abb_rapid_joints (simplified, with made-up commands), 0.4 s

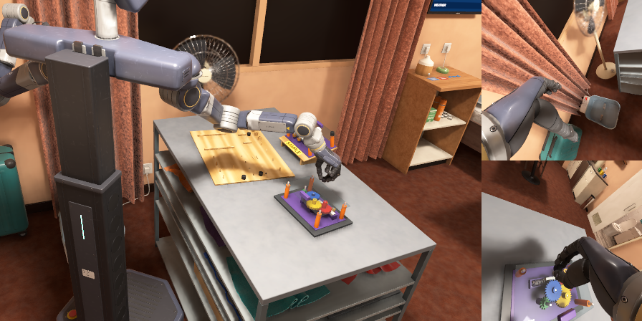R joints 26 56 70 80 -40 -66 -20, 303 -697 126, 0 1 -100, 22 -98 -1, 9, tips 15 32 124, 24 55 125, 6 57 125, -10 43 56, -22 41 51. L joints 93 67 -43 99 75 -100 -10, 367 495 325, 0 0 -100, -100 0 0, 96, tips 15 12 123, 21 -106 124, 4 -106 125, -13 -107 122, -28 -104 102. Torso joints 660. Base. Camera -1014 -669 924, 84 19 -52, 28 -96 10
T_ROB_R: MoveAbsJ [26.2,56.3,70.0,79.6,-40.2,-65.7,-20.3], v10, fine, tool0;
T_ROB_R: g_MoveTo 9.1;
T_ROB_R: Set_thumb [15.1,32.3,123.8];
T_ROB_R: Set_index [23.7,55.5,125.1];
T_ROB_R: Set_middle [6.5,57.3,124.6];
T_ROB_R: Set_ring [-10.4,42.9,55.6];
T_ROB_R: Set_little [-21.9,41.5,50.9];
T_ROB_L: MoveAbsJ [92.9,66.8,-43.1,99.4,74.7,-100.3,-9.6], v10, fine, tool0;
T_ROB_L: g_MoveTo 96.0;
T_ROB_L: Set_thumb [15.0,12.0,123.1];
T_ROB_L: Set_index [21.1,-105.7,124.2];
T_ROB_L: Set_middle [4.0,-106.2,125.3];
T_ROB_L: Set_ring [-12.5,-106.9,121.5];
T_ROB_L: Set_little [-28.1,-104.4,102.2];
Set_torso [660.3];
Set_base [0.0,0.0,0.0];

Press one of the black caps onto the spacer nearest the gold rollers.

T_ROB_R: MoveAbsJ [44.7,61.8,66.7,65.6,-38.2,-63.7,-27.5], v300, fine, tool0;
T_ROB_R: g_MoveTo 0.0;
T_ROB_R: Set_thumb [17.1,55.3,114.8];
T_ROB_R: Set_index [20.7,43.5,120.1];
T_ROB_R: Set_middle [5.5,46.3,118.6];
T_ROB_R: Set_ring [-10.8,43.2,55.1];
T_ROB_R: Set_little [-21.5,41.5,50.9];
T_ROB_L: MoveAbsJ [92.8,66.8,-43.2,99.4,74.6,-100.3,-9.6], v10, fine, tool0;
